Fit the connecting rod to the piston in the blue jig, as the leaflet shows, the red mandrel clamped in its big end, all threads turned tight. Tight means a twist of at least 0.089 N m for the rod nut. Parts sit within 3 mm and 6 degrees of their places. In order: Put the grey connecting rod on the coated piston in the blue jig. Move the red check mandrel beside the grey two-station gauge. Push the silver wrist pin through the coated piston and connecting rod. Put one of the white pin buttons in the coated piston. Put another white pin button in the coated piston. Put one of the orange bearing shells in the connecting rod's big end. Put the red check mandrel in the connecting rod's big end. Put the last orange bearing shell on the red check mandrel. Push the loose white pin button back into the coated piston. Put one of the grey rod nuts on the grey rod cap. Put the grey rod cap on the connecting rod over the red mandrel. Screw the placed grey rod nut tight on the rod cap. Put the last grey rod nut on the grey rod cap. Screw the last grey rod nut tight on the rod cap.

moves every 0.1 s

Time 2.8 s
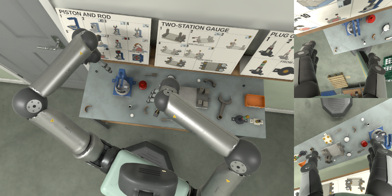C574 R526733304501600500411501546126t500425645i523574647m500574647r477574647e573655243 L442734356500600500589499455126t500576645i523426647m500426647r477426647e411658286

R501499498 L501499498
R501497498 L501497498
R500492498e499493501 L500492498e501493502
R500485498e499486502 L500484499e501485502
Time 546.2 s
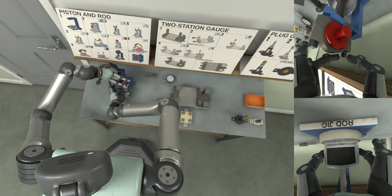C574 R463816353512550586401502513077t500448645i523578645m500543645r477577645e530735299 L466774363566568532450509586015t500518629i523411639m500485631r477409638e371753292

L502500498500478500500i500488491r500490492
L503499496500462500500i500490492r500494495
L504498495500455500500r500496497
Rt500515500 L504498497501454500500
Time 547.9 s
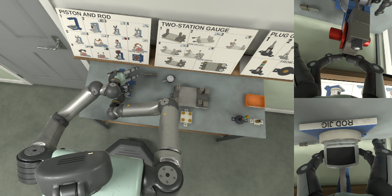C574 R463816353512550586401502513077t500448645i523578645m500543645r477577645e530735298 L466774363506568573400509499008t500516629i523398629m500491631r477398629e390763288

Rt500514500 Lm500505500
Lt500498499m500502499
Lt500495497i500503503m500504496r500504503
Rt500515499 Li500505504m500505496r500506505
Lt500493497i500506505m500507495r500506505
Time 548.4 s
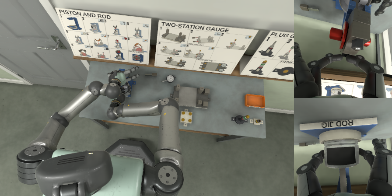C574 R463816353512550586401502513077t500448645i523578645m500543645r477577645e530735298 L466774363506568573400509499007t500516629i523400631m500491631r477401632e390763288

Li500506505m500509495r500506505
Rt500514500 L500499499500501500500i500506505r500506505
L500499499500513500500t500493497i500507505m500511494r500507505
L499500500500527500500t500492496i500507505r500507504
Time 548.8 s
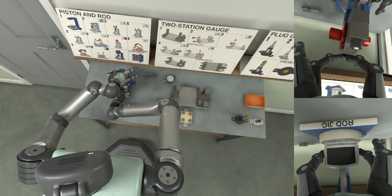C574 R463816353512550586401502512077t500448645i523578645m500543645r477577645e530735299 L466774363511569572401509507007t500516629i523407637m500491631r477407637e388763287

Rt500515500 L498500500500533500500
L498500501500534500500i500506504m500512493r500506504
Rt500515499 L499500501500535500500r500507504
L499501501499536500500
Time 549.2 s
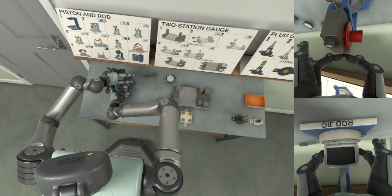C574 R463816353512550586401502513077t500448645i523578645m500543645r477577645e530735298 L466774363541568561413509549007t500516629i523413641m500491631r477413641e376760286

L499501502499535500500
Rt500514500 L500501502500533500500r500503501e487478520
L501500501500521500500r500503501
L502500501500508500500
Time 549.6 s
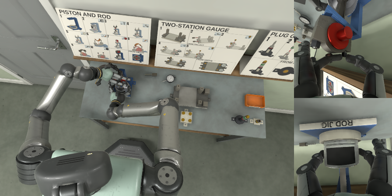C574 R463816353512550586401502513077t500448645i523578645m500543645r477577645e530735299 L465774363565568533448509585007t500515629i523415642m500491631r477420644e370752292

Rt500515500 L502500500500502500500
hold
Rt500515499
Lt500495498m500509495r500501500
Lt500498500m500503499r500501500
Rt500514500 Lt500501500m500499500r500499500
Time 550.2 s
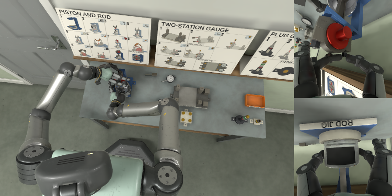C574 R463816353512550586401502513077t500448645i523578645m500543645r477577645e530735299 L465774363566568532449509586007t500515629i523415642m500491631r477423645e370752293

Lr500499500
Lt500502500m500499500
Rt500515500 Lt500502500m500498500
Lt500504500m500496500
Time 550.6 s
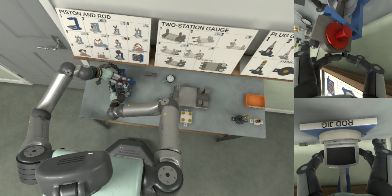C574 R463816353512550586401502513077t500448645i523578645m500543645r477577645e530735299 L466774363566568532449509586011t500517629i523415642m500489631r477421645e370752293

Rt500515499 Lt500504500m500496500
Lt500502500
Lt500499500i500494496m500497500r500491495
Rt500514500 Lt500498500i500490493m500499500r500485491
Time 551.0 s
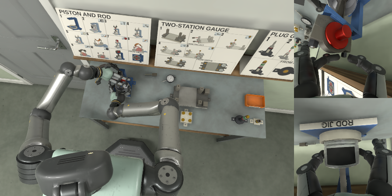C574 R463816353512550586401502513077t500448645i523578645m500543645r477577645e530735299 L466774363566568532449509586016t500519629i523413641m500485631r477418643e370752293

Lt500497500i500487490r500483490
L501499498500496500500r500485490
Rt500515500 L502500498500479500500i500491493
L503500497500462501500r500494495
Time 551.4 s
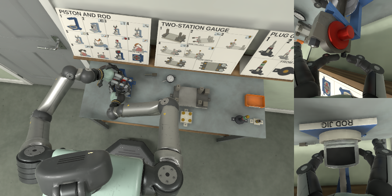C574 R463816353512550586401502513077t500448645i523578645m500543645r477577645e530735299 L466774364561568540439509578014t500517629i523401632m500485631r477402633e370754291

L504499495500454500500i500496497r500496497
Rt500515499 L504497496501453500500
L504498497501453500500
L504497498501457500500
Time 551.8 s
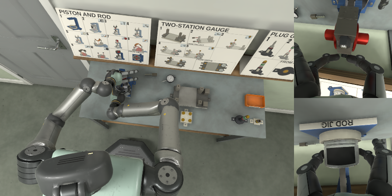C574 R463816353512550586401502513077t500448645i523578645m500543645r477577645e530735299 L466774364517569571401510514014t500517629i523397629m500485631r477399630e384762287

L503498497500474501500r500499499
Rt500514500 L501498497500491501500
hold
L500499499501500500500
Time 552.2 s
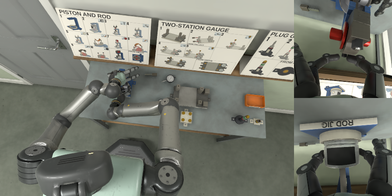C574 R463816353512550586401502513077t500448645i523578645m500543645r477577645e530735299 L466774363506569572400510499014t500517629i523397629m500485631r477399631e392764287

hold
Rt500515499
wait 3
Rt500514500
hold
Lt500499499
Rt500515500
hold
hold
Rt500515499
hold
hold
Rt500514500
hold
Lt500501500m500504499
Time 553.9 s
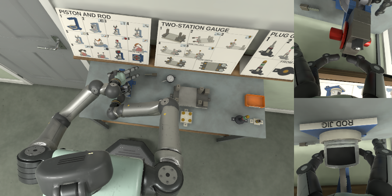C574 R463816353512550586401502513077t500448645i523578645m500543645r477577645e530735299 L466774363506569573400510499014t500517629i523397629m500485631r477399631e392763288

Rt500515500 Lm500506499
Rt500515499
L500499499m500505500
Lm500505500
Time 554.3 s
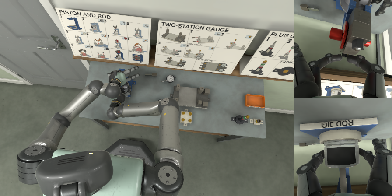C574 R463816353512550586401502513077t500448645i523578645m500543645r477577645e530735299 L466774363506569573400510499009t500517629i523397629m500491630r477399631e392763288

Lm500505500
Rt500514500 L499499498500508500500t500499500m500501499
L498500499500522500500t500496499i500502501m500504497r500501500
L497500500500531500500t500496498i500504503r500502502
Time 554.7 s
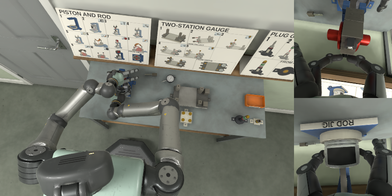C574 R464816353512550586401502512077t500448645i523578645m500543645r477577645e530735299 L466774363516569571401509514008t500518629i523398630m500492631r477399631e387763287

Rt500515500 L497500500499534500500t500494498i500505504m500506497r500504503
L498500501499535500500i500506505m500508496r500503503
L498500501500535500500t500494498i500506505m500509496r500504503
Rt500515499 L499500501500535500500t500494497i500506505m500510495r500506504e481484508
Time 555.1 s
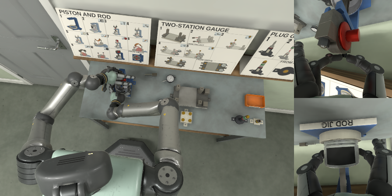C574 R463816353512550586401502513077t500448645i523578645m500543645r477577645e530735299 L466774363552569551425509565008t500516629i523405636m500491631r477405635e373757289

L499500502499536500500i500507505r500506505
L500500502499528500500t500493496i500507504m500511494r500507504
Rt500514500 L501500501500513499500i500505503r500507504
Li500505503
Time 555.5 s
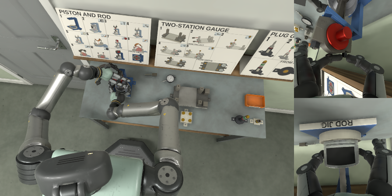C574 R463816353512550586401502513077t500448645i523578645m500543645r477577645e530735299 L466774363566568531449510586007t500516629i523412640m500491631r477413641e370751293

Li500507504r500506503
Rt500515500 Li500506503r500506503
Rt500515499 Lr500506503
Lt500496498i500499500m500506497r500501501
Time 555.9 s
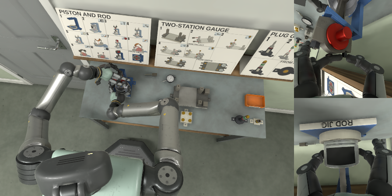C574 R463816353512550586401502513077t500448645i523578645m500543645r477577645e530735299 L466774363566568531449510586007t500516629i523419644m500491631r477420644e370752293

Lt500499500i500497499m500501500r500497498
Rt500514500 Lt500501500i500497499m500499500r500496498
Li500499499
Lt500502500m500499500
Rt500515500 Lt500502500m500498500
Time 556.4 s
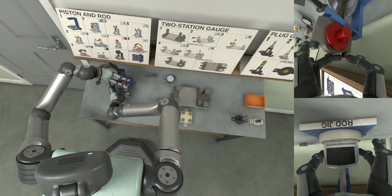C574 R463816353512550586401502513077t500448645i523578645m500543645r477577645e530735299 L466774363566568531449510586010t500517629i523416642m500490630r477416642e370752293

Lt500503500m500497500
Rt500515499 L501499499
Lt500501500m500497501
Lt500499500m500499500
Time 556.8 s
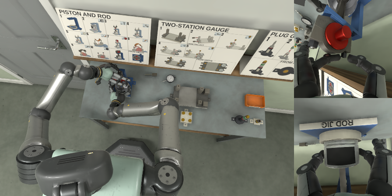C574 R463816353512550586401502513077t500448645i523578645m500543645r477577645e530735299 L466774363566568531449510586015t500519629i523415642m500487631r477416642e370752293

Rt500514500 Lt500498500i500492495m500498500r500493495
Li500488492r500487492
L501499498500491501500i500487491r500487491
Rt500515500 L502499498500473501500t500499500i500489492r500490492
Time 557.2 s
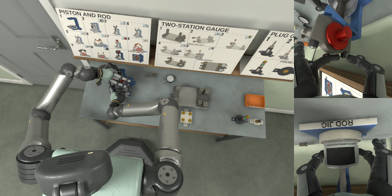C574 R463816353512550586401502512077t500448645i523578645m500543645r477577645e530735299 L466774364564569534445510583015t500518629i523406636m500485631r477404635e370752292

L504499496500460500500i500493494r500494495
Rt500515499 L504498495500454500500i500495496r500493494e530522490
L504498497501453500500e545522493
L505498498501454500500i500497497r500497497e552518497
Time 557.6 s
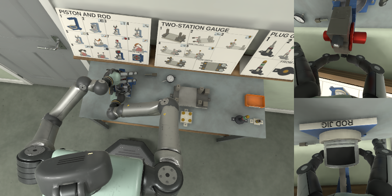C574 R463816353512550586401502513077t500448645i523578645m500543645r477577645e530735299 L466774364525569568404511525014t500517629i523399630m500485631r477398629e381761287

L504498497501462501500i500498498e543509502
Rt500514500 L502498497501480501500e521500504
Lt500499500i500498498
hold
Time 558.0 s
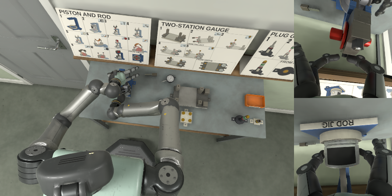C574 R463816353512550586401502512077t500448645i523578645m500543645r477577645e530735299 L466774363506569572401510499014t500517629i523399631m500485631r477398629e393764288

L500499499500500500500i500497497
Rt500515500
Rt500515499 Lt500497500i500498498m500503500
Lt500499500m500505500
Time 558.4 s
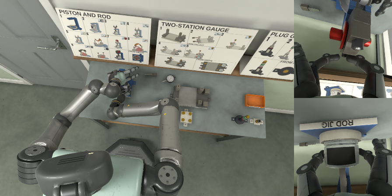C574 R463816353512550586401502513077t500448645i523578645m500543645r477577645e530735299 L466774363506569572401510499013t500516629i523400631m500486631r477398629e393764288

Lt500500499
Lt500501500m500505500
Rt500514500 Lm500505500
Lm500505500
Lt500499500m500503500
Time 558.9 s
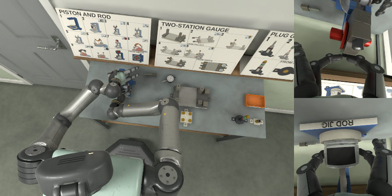C574 R463816353512550586401502512077t500448645i523578645m500543645r477577645e530735299 L466774363506569572401510499008t500517629i523400632m500492631r477398629e393764288

Rt500515500 Lt500496498i500498498m500503497r500501501
Li500501500m500504497r500505504
Rt500515499 Lt500494498i500502501m500506497r500506505
Li500502502m500507496r500506505
Lt500494498i500501501m500508496r500506505
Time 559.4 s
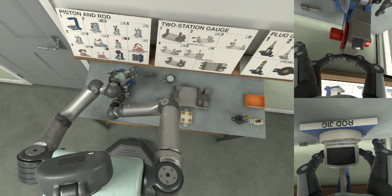C574 R463816353512550586401502513077t500448645i523578645m500543645r477577645e530735299 L466774363506569572401510499007t500516629i523405635m500491631r477402633e393764288

Rt500514500 Lt500494497i500501500m500509495r500507505
L500500499i500502501m500510494r500507505
L500500499500508500500t500493497i500503502r500506504
Rt500515500 L499500500500522500500t500493496i500507504m500511493r500507504
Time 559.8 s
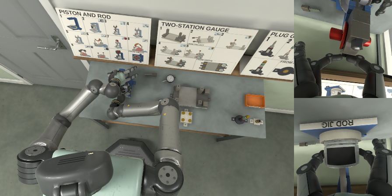C574 R463816353512550586401502512077t500448645i523578645m500543645r477577645e530735299 L466774363509569572401510503007t500516629i523407637m500492631r477410639e391764287

Rt500515499 L498500500500531500500
L497500500499534500500t500492496i500507504r500506503
L498500500499536500500i500507504r500506503
Rt500514500 L498500501500536500500i500507504r500506503
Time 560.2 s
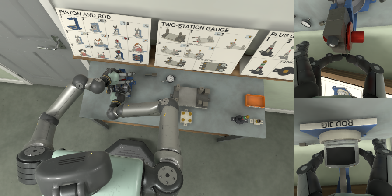C574 R463816353512550586401502512077t500448645i523578645m500543645r477577645e530735299 L466774363542569559414510549007t500516629i523415642m500491631r477417643e376758289

L499501501500536500500
L499501502500535500500i500504502r500503501
Rt500515500 L500500502499528500500
Rt500515499
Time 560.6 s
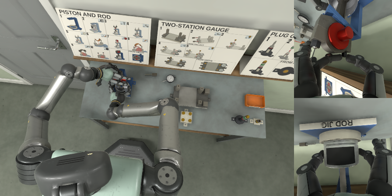C574 R463816353512550586401502513077t500448645i523578645m500543645r477577645e530735299 L466774363564569533447510584007t500515629i523420645m500491631r477422645e369751294

L502500500500504500500
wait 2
Rt500514500
Lt500497498i500501500m500506497
Lt500501500i500499500m500501500
Rt500515500 Li500499500m500499500
Lt500501500
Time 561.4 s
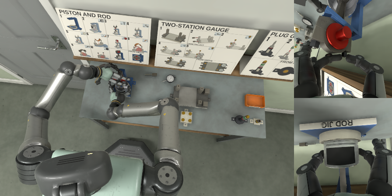C574 R463816353512550586401502512077t500448645i523578645m500543645r477577645e530735299 L466774363565569531450510586008t500516629i523420645m500490631r477422645e369750294

Lt500502500i500501500m500498500
L501500499
Rt500515499 Lt500504500m500497500
Lt500502500m500497500
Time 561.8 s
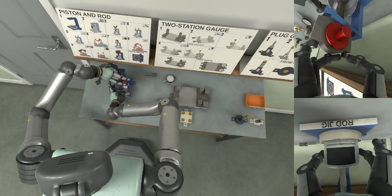C574 R463816353512550586401502513077t500448645i523578645m500543645r477577645e530735299 L466774363565569530450510586011t500517629i523421645m500488631r477422645e369750294

Lt500501500
Rt500514500 Lt500499500i500494497m500498500r500494497
Lt500498500i500487493r500485492
Li500486492r500483491
Rt500515500 L501499498500489500500i500487491r500487492
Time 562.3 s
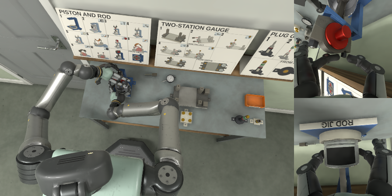C574 R463816353512550586401502513077t500448645i523578645m500543645r477577645e530735299 L466774363565569530449510586015t500518629i523411639m500485631r477410639e369750294

L503499497500471500500i500488491r500489492e508517486
L504499496500459500500i500490493r500495496
Rt500515499 L504498496500454500500
L504498497501453500500r500496496e546522495
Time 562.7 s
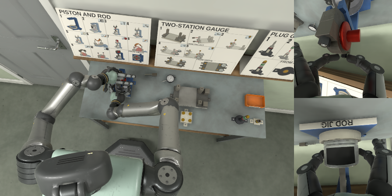C574 R463816353512550586401502513077t500448645i523578645m500543645r477577645e530735299 L466774363541570559413511548014t500517629i523398630m500485631r477401632e376758289

L505498498501453500500r500497497e559522495
Rt500514500 L504498497501463501500i500498498r500497497e548513498
L502497497501482501500
hold
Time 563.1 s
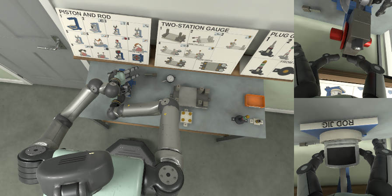C574 R464816353512550586401502512077t500448645i523578645m500543645r477577645e530735299 L466774363507569572401511499015t500518629i523399631m500485631r477401632e394764287

Rt500515499
Lt500499499
hold
Rt500514500 Lt500499500
